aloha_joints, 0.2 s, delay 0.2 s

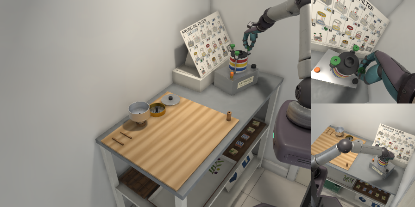R joints 76 51 12 66 15 31 -39, 357 -613 1112, 1 0 -100, 73 -68 0, 16, tips 16 30 124, 24 60 125, 7 63 126, -10 43 56, -22 42 51. Torso joints 834. Base. Camera 198 854 1769, 39 -71 -59, -90 -42 -8
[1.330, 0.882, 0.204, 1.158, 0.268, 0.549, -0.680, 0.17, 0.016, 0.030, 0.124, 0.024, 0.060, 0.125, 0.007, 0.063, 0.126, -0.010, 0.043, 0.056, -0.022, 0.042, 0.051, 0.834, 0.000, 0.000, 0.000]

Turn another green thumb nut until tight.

[1.326, 0.881, 0.197, 1.158, 0.265, 0.547, -0.673, 0.17, 0.016, 0.029, 0.124, 0.023, 0.061, 0.125, 0.007, 0.064, 0.126, -0.011, 0.043, 0.055, -0.022, 0.042, 0.051, 0.834, 0.000, 0.000, 0.000]
